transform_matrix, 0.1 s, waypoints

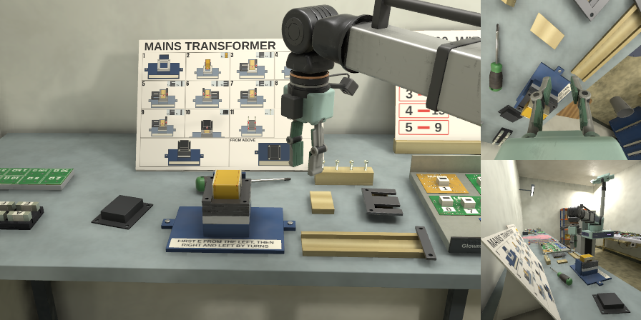R 506 -547 126, 0 0 -100, -64 77 0, 35. Base. Camera 566 285 505, 6 -91 -41, -100 -6 -2
matrix: -0.765 -0.644 0.005 0.506 -0.644 0.765 0.003 -0.547 -0.006 -0.001 -1.000 0.126; gripper: 0.035
base: 0.000 0.000 0.000

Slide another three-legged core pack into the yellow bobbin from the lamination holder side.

matrix: -0.904 -0.428 0.000 0.453 -0.428 0.904 0.003 -0.568 -0.001 0.003 -1.000 0.101
